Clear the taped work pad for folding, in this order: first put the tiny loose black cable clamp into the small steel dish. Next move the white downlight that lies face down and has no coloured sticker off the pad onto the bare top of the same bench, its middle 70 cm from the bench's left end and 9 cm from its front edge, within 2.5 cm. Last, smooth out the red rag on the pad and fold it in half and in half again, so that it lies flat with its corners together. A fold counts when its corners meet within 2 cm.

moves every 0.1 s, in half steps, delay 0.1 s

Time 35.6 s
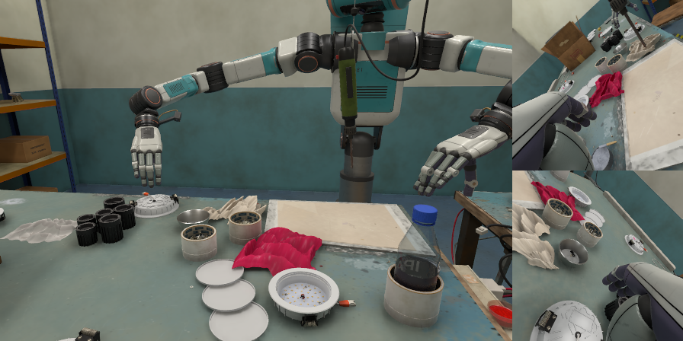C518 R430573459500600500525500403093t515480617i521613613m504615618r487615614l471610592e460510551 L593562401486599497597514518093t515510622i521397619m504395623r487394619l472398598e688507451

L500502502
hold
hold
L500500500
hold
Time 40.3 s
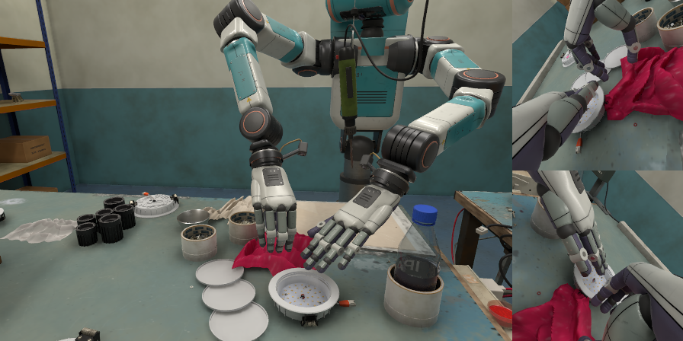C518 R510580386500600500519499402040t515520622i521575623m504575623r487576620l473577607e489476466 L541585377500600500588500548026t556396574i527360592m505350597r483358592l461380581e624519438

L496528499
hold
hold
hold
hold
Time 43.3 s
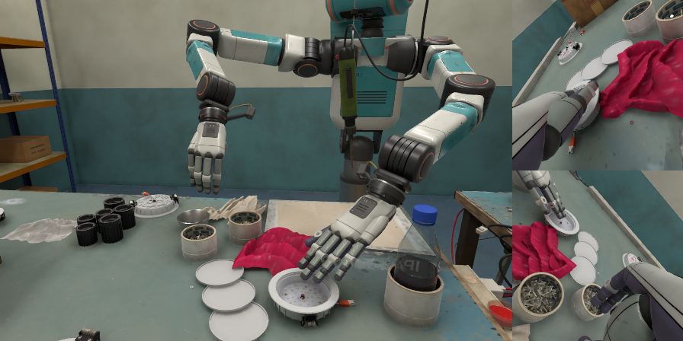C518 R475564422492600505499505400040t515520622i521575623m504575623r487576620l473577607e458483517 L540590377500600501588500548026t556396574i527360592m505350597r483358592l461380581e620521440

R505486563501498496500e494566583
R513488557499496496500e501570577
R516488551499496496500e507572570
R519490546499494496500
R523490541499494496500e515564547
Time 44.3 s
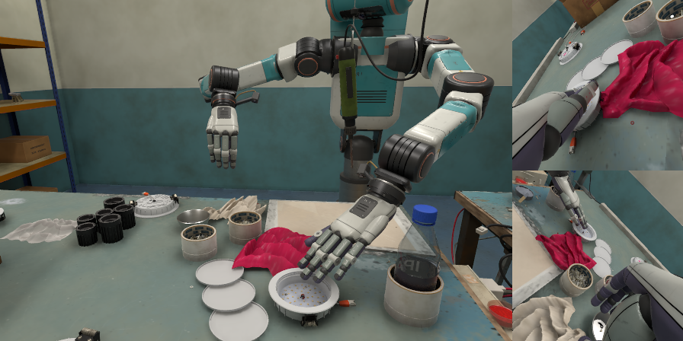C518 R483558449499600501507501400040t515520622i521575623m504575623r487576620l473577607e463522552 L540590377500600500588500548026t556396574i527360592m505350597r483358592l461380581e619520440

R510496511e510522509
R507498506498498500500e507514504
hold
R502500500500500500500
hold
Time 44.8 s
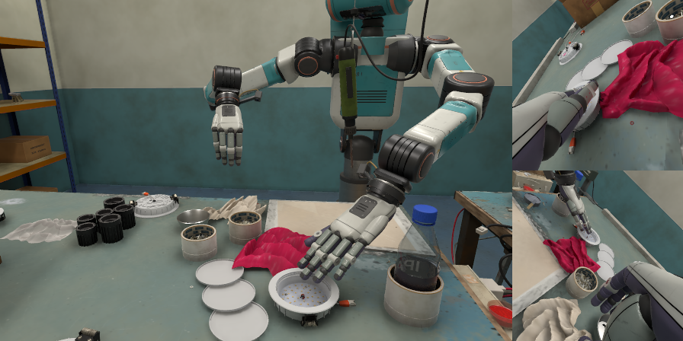C518 R485558451500600500509500400040t515520622i521575623m504575623r487576620l473577607e465525553 L540590377500600500588500548026t556396574i527360592m505350597r483358592l461380581e619520440

hold
hold
hold
hold
R504498501
hold
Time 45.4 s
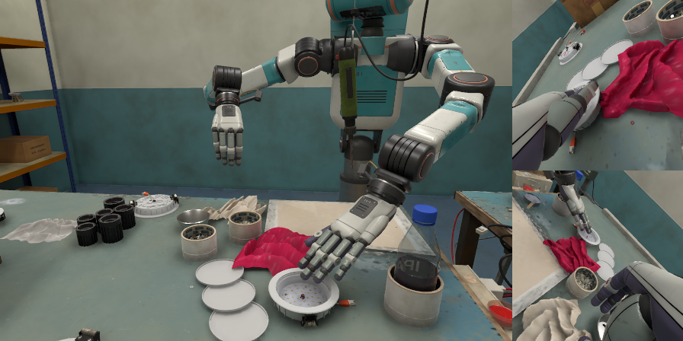C518 R485558450500600500509500400040t515520622i521575623m504575623r487576620l473577607e464525553 L540590377500600500588500548026t556396574i527360592m505350597r483358592l461380581e620520440

L501498502
hold
hold
R510506476500498500500 L502502499
R517510457 L500504498
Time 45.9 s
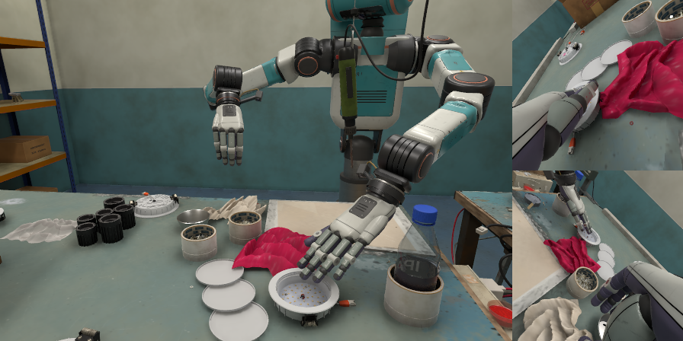C518 R486558450500600500509500400040t515520622i521575623m504575623r487576620l473577607e465525553 L540590377500600500588500548026t556396574i527360592m505350597r483358592l461380581e620520440

R515510458500498500500 L499506498
R512508468 L500504502
R513506472498498500500 L499500504
R511506472 L498502501
R509508471e488458464 L498504500
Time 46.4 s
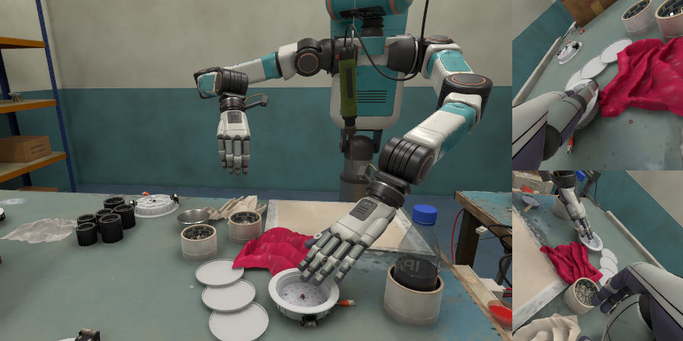C518 R490561439500600500511500401040t515520622i521575623m504575623r487576620l473577607e458511540 L539591377500600500588500548026t556396574i527360592m505350597r483358592l461380581e618521440

R509508471e497490464 L500502500
R511508464500498500500e509552463 L502502500
R518512453500496500500e522594454 L500504500
R521514448 L500506500
R523514442500496500500 L500506500
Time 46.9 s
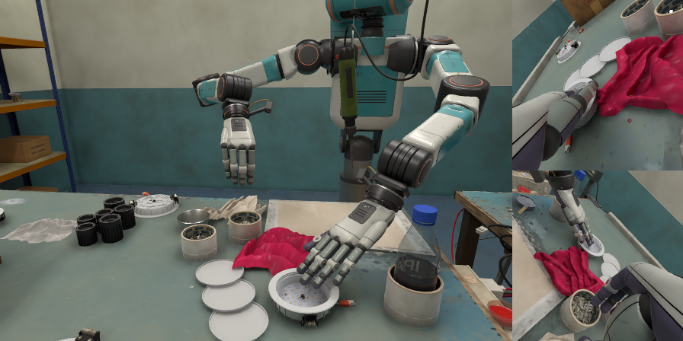C518 R493564429500600500513500401040t515520622i521575623m504575623r487576620l473577607e459519531 L539592377500600500588500548026t556396574i527360592m505350597r483358592l461380581e618522441

R529518427 L500508500
R534522414498496500500 L498508500
R537524408498494501500 L498508500
R535530408 L500510500
R532536413500498500500 L498508500
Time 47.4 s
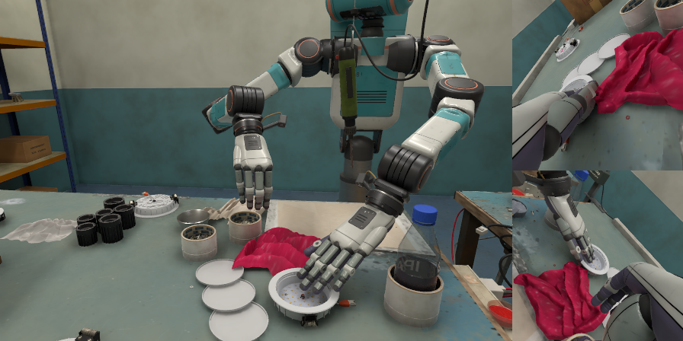C518 R502570407500600500518500402040t515520622i521575623m504575623r487576620l473577607e471538509 L539595376500600500588500548026t556396574i527360592m505350597r483358592l461380581e616523442

R530544421498498500500 L498506500
R528554429 L498506500
R524562444 L500506500
R516562467 L500506500
R508558485 L502506500
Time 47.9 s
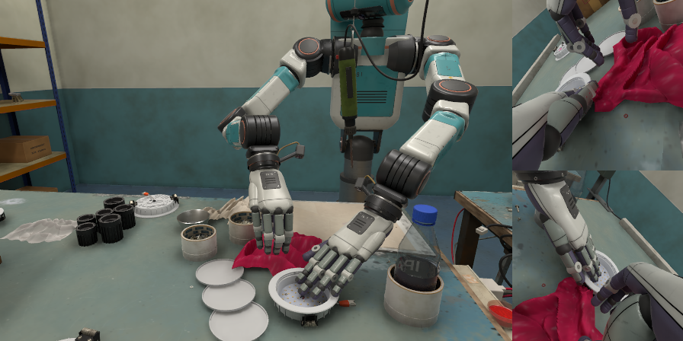C518 R510584387500600500519500402040t515520622i521575623m504575623r487576620l473577607e485545490 L539597376499600500588500548026t556396574i527360592m505350597r483358592l461380581e613524443

R501546496
R498530500 L501504502
R498514501
hold
Ll500502502
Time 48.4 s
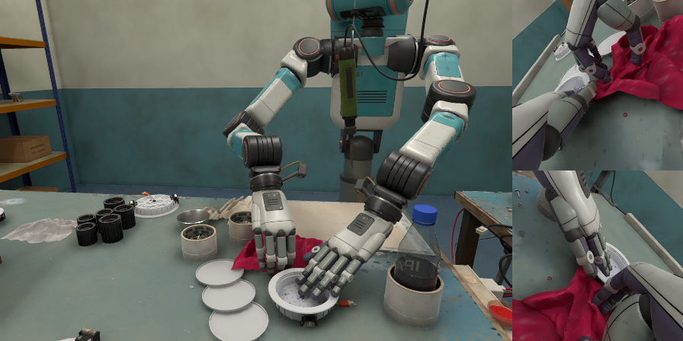C518 R510592386500600500519500402040t515520622i521575623m504575623r487576620l473577607e489548490 L539597376499600499588501548026t556396574i527360592m505350597r483358592l460379580e613525443

Ll500502503
Rt500501500m500499500r500498500l500498500
Rt500504500i500496500m500496500r500495500l500495501
Rm500495500r500495500 Ll499501501
Ri500496500r500494500l500495500 Ll499502502
Rt500503500i500496500m500495500r500494500
Rt500503500i500496500m500495500r500494500l500497500 Ll500502502
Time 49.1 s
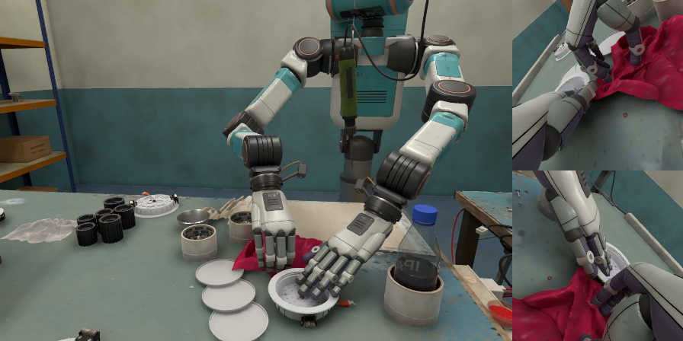C518 R510592386500600500519500402034t515522622i521572623m504571623r487570620l473572608e489548490 L539597376499600499588501548026t556396574i527360592m505350597r483358592l460379580e613525443

R500504502t500504500i500495500r500494500l500495500 Ll500503503
Ri500495500m500495500r500494500l500494500 L501502502l501503504
R500504502t499503501i500495500m500495500r500494500
R500504500t500504500i500494499m500495500r500494500l500495500 Ll501503504
Rt500505500i500494499m500495500r500494500l500496500 L504504501
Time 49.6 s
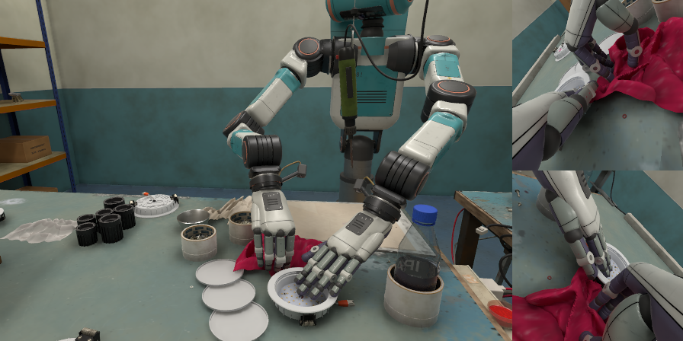C518 R510592386500600500519500402024t515526622i521566623m504565623r487561620l473565608e489548490 L538597376499600499588501548026t556396574i526360592m505350597r483358592l460379580e612525444

Rt500505500i500495499m500495500r500494500l500496500
Rt500505500i500498500m500495500r500494500l500495500
Rt500505500i500499500m500494500r500494500 Ll499503503
Rt500505500i500499500m500494500r500494500l500495499 L501504502
Rt500506500i500497499m500494499l500495499
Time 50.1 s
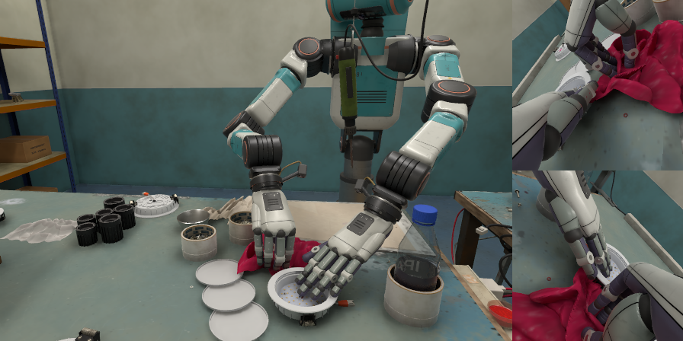C518 R510592386500600499519499402013t515531622i521560622m504558623r487551620l472558608e489548489 L539597376499600499588501547026t556396574i526360592m505350597r483358592l461380581e612525443

Rt500506500i500495499m500493499 Ll498504504
Rt500506500i500497499m500493499l501500500
Rt500506500i500502501m500494500l500501500 Ll499504505
Rt500506500i500499500m501495499 Ll499503504
Rt500506500i500496499 Ll499504504
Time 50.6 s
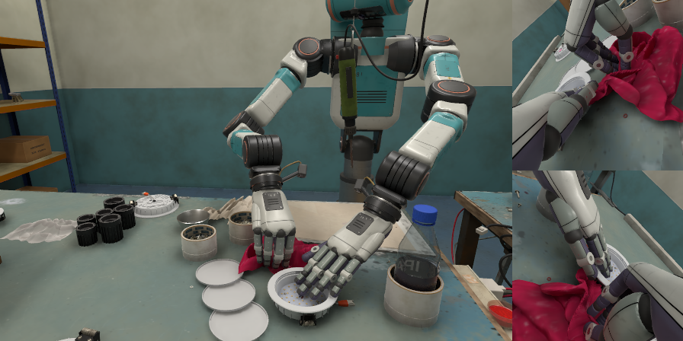C518 R510592386500600499519499402001t515538622i521557622m503551624r487548620l473554607e489548490 L538597376499600499588501547026t556396574i526360592m505350597r483358592l460380581e612525444

Rt500507500m500497499l500501500 Ll499503503
Rt500506499i500495499
Rt500502499i500495499 Ll499503503
Rl500506501
Ri500495498
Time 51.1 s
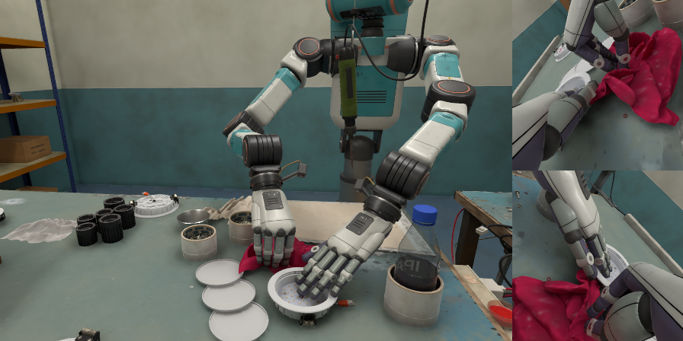C518 R510592386500600499519499402000t515541623i522554621m503551625r487548620l472555607e489548490 L538597376499600499588501547026t556396574i526360592m505350597r483358592l460380581e612525444

Rt501507497i499498499m501496498 Ll499504504
Rt501513495i499495498m501494497 Ll500504504
Rt502518492i499492497m501493496
Rt502519492i499491497 Ll500504505
Ll500503504
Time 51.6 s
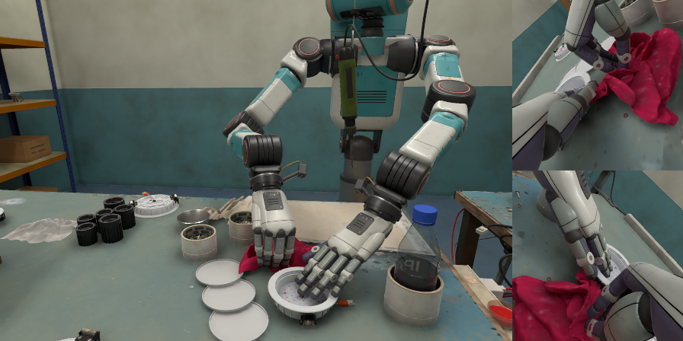C518 R511592386500600499519499402000t515541623i521554621m503550624r487548620l472561608e489548490 L539597376499600499588502547026t556396574i526360592m505350597r483358592l460381582e613525444

R500506502 L503504503l500504505
R497506503 L501504502l500502503
hold
L501506502
Ll500504505
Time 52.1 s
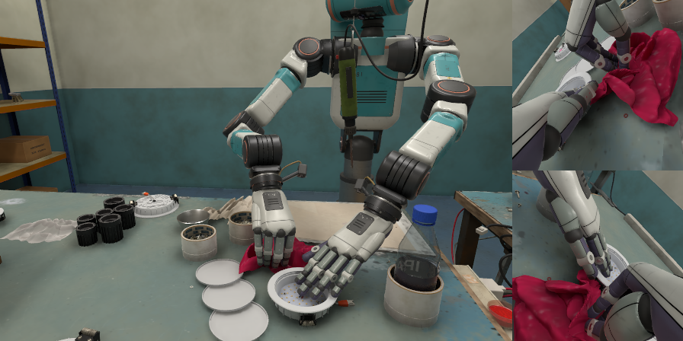C518 R510592386500600499519499402000t514542623i521553621m503550624r487548620l472561608e489548490 L539597376499600499588502547026t556396574i526360592m505350597r483358592l460380582e612525444

R498504501
R499490498502500500500
R500472494 Ll500504504
R499456489
R497452489
R499450489 Ll499501501
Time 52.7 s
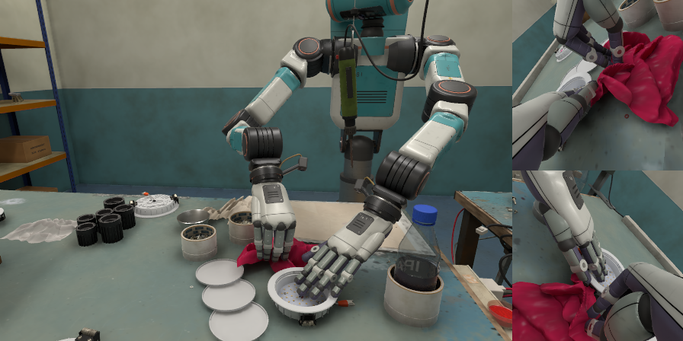C518 R510587385500600500519500402000t514542623i521553621m503550624r487547620l472561608e489546488 L538597375499600498588502548026t556396574i526360592m505350597r483358592l461381583e613525443

R499450489 Ll499500500
R498452491
R499454496 L503504503l500501501
R501458511 Ll500501501
R503464528
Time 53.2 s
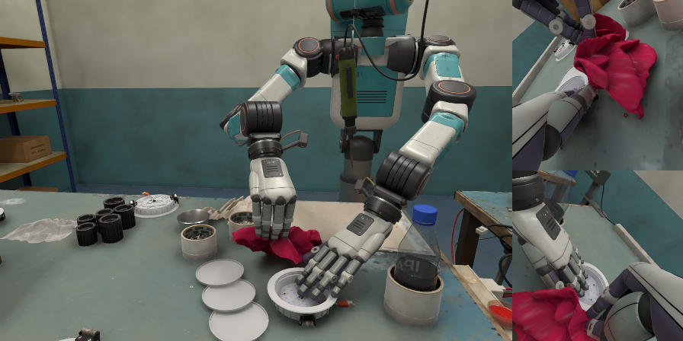C518 R510574382500600500519500402000t514542623i521553621m503550624r487547620l472561608e488542484 L539597376499600499588502548026t556396574i526360592m505350597r483358592l460379580e613525443

R503472536 Ll500502502
R503478536 Lm500499499l500503503
R503488521 Lm499500500l501503503
R503496505
Lm499500500l500501502
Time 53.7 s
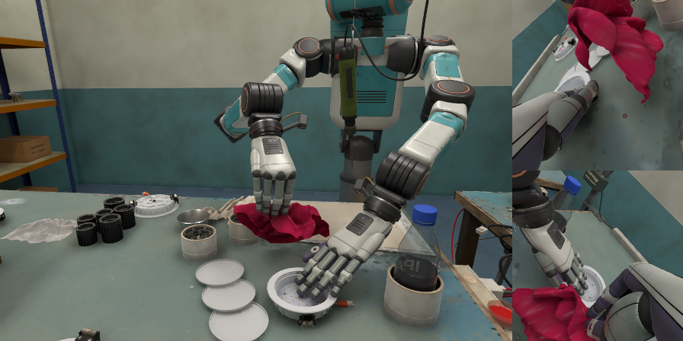C518 R510567390500600500518500402000t514542623i521553621m503550624r487547620l472561608e483541489 L539597376499600499588501548026t556396574i526360592m505349596r483358592l460379580e612525444

Lm500500499l500501501
R502500500 Ll500502502
Lm501501501l500503504
Ll500504505
R498500501
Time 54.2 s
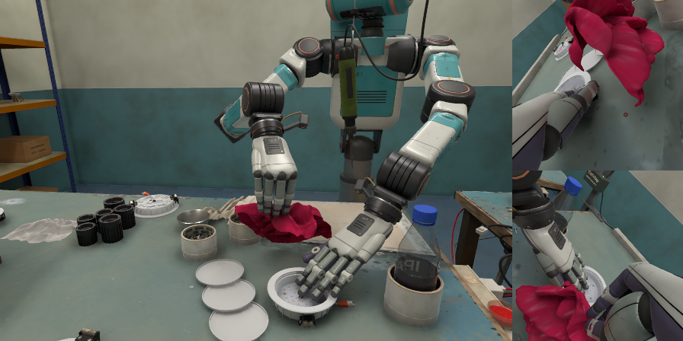C518 R511567390500600500519500402000t514542623i521553621m503550624r487547620l472561608e483541489 L539597375499600499588501548026t556396574i526360592m504350596r483358592l460379579e612525444

Ll500504505
Ll500504505
hold
hold
hold
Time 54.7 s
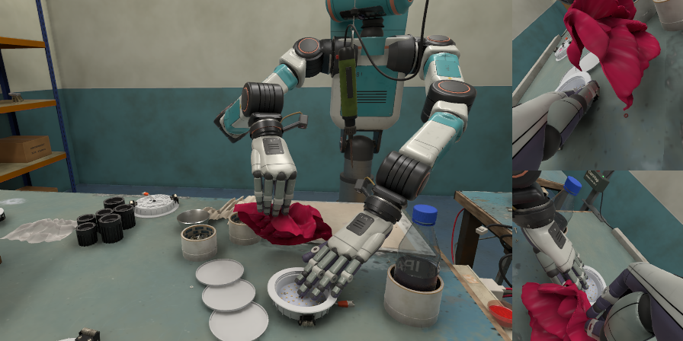C518 R511567390500600500519500402000t514542623i521553621m503550624r487547620l472561608e483541489 L539597375499600499588501548026t556396574i526360592m505350597r483358592l460380581e612525443

hold
hold
hold
L503504505
R500498500 Ll500503503
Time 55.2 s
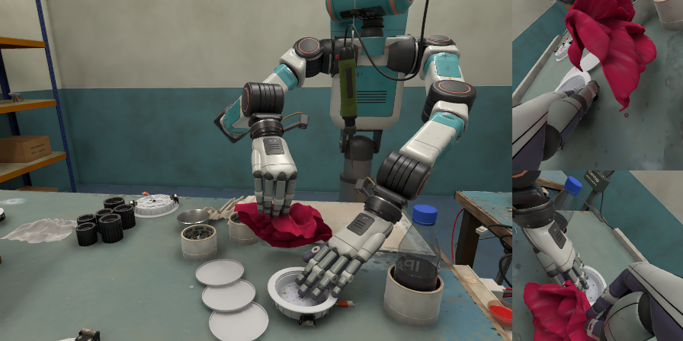C518 R511567390500600500519500402000t514542623i521553621m503550624r487547620l472561608e483541489 L539597375499600499588502548026t556396574i526360592m505350597r483358592l460380582e613525444

R500500500
hold
hold
Ll500503504
hold
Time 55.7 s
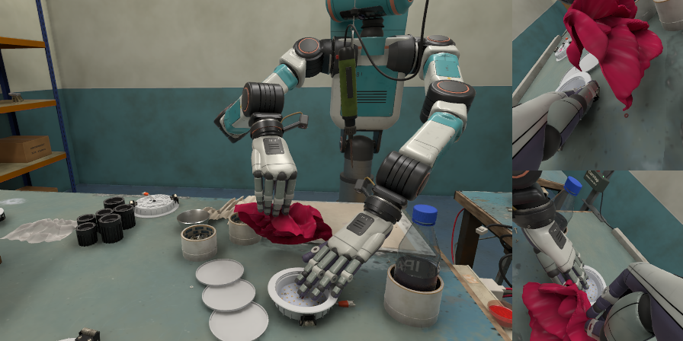C518 R511567390500600500519500402000t514542623i521553621m503550624r487547620l472561608e483541489 L538597375499600499588502548026t556396574i526360592m505350597r483358592l460380581e612525444

hold
Ll501502503
hold
hold
Ll500502502
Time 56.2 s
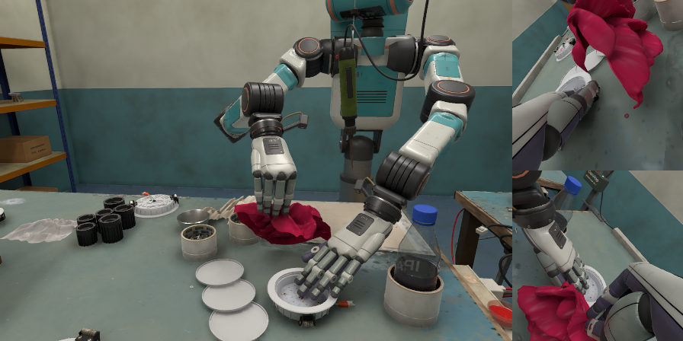C518 R511567390500600500518500402000t514542623i521553621m503550624r487547620l472561608e483541489 L538597375499600499588502548026t556396574i526360592m505350597r483358592l460380581e612525444

hold
Ll500502502
hold
hold
Ll500504503
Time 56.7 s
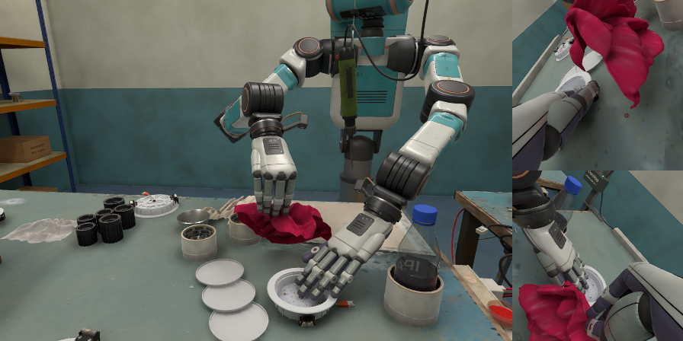C518 R511567390500600500518500402000t514542623i521553621m503550624r487547620l472561608e483541489 L538597375499600499588502548026t556396574i526360592m505350597r483358592l460379581e612525444

hold
Ll501504504
R502498500 Ll500501501
Ll501503504
R502500499 Ll501500501
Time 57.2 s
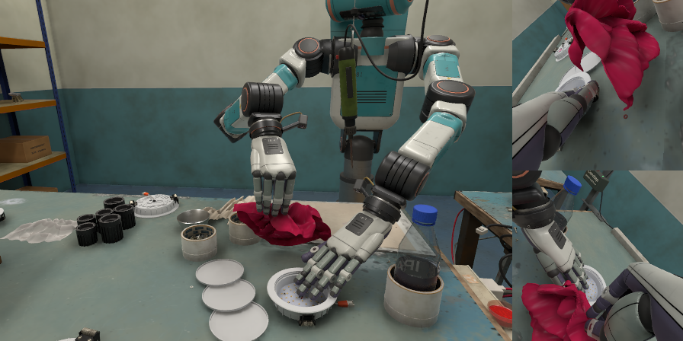C518 R510567390500600500518500402000t514542623i521553621m503550624r487547620l472561608e483541489 L538597376499600499588501548026t556396574i526360592m505350597r483358592l460380580e612525444

Ll501503505
Ll500502503
Ll500504505
Ll500504505
hold
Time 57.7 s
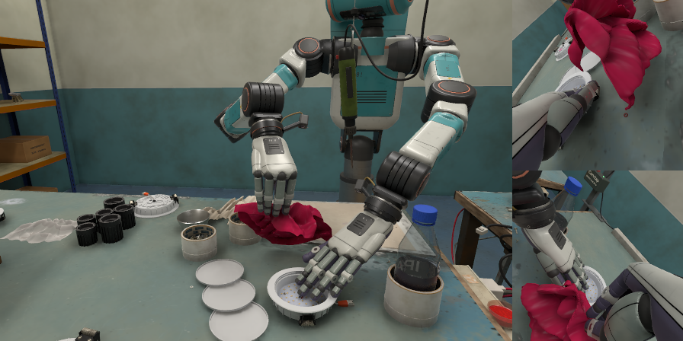C518 R511567390500600500519500402000t514542623i521553621m503550624r487547620l472561608e483541489 L539597375499600499588501548026t556396574i526360592m505350597r483358592l461379581e612525444

L501504504
Ll500505505
Ll500506506
Ll500505505
L503504503l500503503
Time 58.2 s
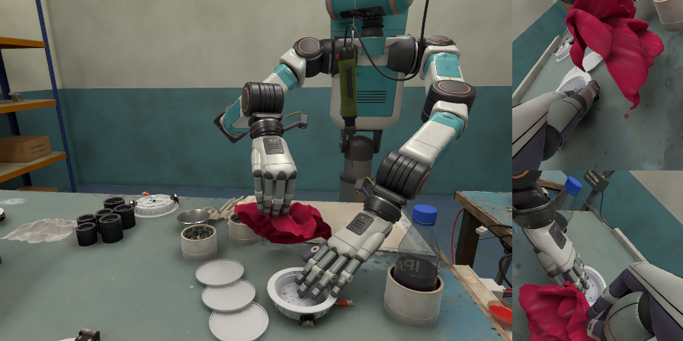C518 R511567390500600500519500402000t514542623i521553621m503550624r487547620l472561608e483541489 L538597375499600498588502548026t556396574i526360592m505350597r483358592l460381582e613525443

R510496517 L503488503l500502502
R521492538 L503466505
R534486562 L508442508
R546482582 L516426516500502500500l500498498
R550482589 L539448533499506504500l500497497e599466473
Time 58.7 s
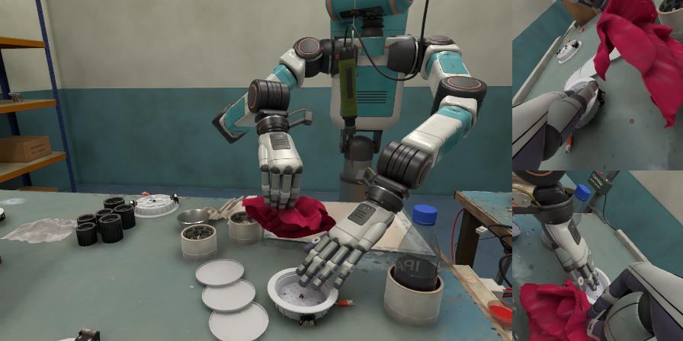C518 R515565398500600500519500402000t514542623i521553621m503550624r487547620l472561608e481542494 L539590376500600500588500548026t556396574i526360592m505350597r483358592l460383584e619521440

R550484589 L559484552498512508500e620482483
R547486594 L568504565498514508500
R541488599 L569506569498514508500
R530492602 L572508567498514510500
R524498603 L572510565498514510500
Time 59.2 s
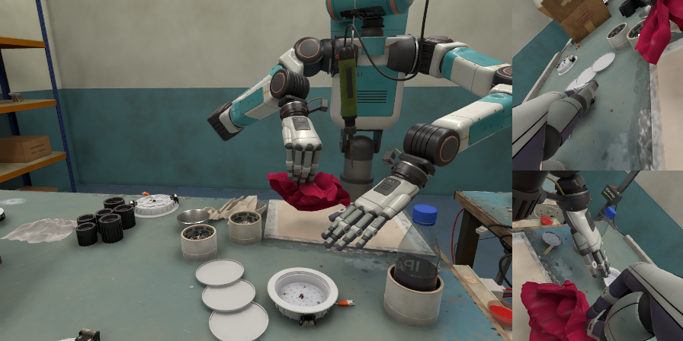C518 R528561423500600499518500402000t514542623i521553621m503550624r487547620l472561608e475543507 L554585390494600497592507539026t556396574i526360592m505350597r483358592l460380581e649517437

R516518591506500500500 L572512567498514508500
R512540567514500501500 L567514570498514508500e585502530
R506564518516502502500 L557518576500516508500
R498578468514504503500 L546522580500518506500
R489574435504508501500 L538524580501518504500
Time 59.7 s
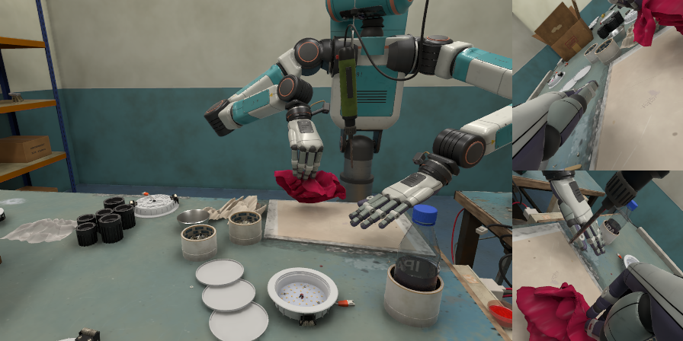C518 R532569442499600507518507402000t514542623i521553621m503550624r487547620l472561608e472542519 L572588409485599496595515526026t556396574i526360592m505350597r483358592l460380581e674519445

R484558422492514500500 L534524577501516504500
R485546426486514499500 L528520569501514504500
R489538437486512499500 L525518558499512504500
R490534456490510500500 L518512544499510504500
R495528478 L514510534501508502500e515494508
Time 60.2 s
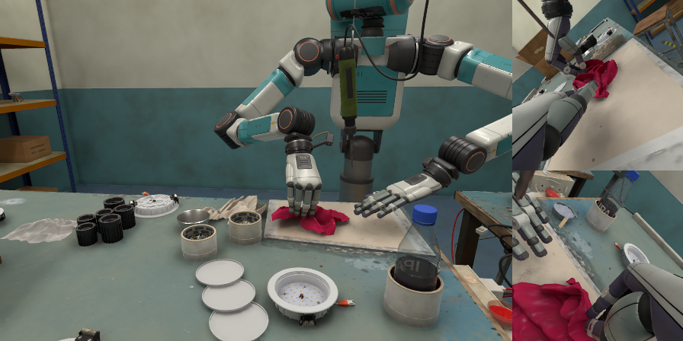C518 R529586422500600502506502400000t514542623i521553621m503550624r487547620l472561608e481553513 L582594429480598497597520510026t556396574i526360592m505350597r483358592l460380581e688522454

R498518491 L508504518e506494501
R499508496498500500500
L502500500
hold
R500498500
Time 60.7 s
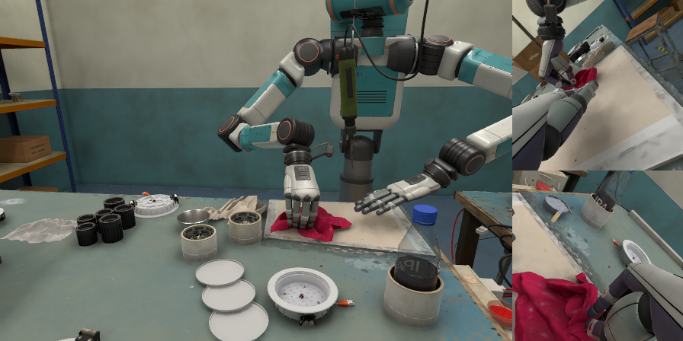C518 R528590421500600500505500400000t514542623i521553621m503550624r487547620l472561608e482554514 L583595433479598499597521508026t556396574i526360592m505350597r483358592l460380581e688522454

hold
R500498502 L500500502
L501500502
hold
L502500500
R500500500
hold
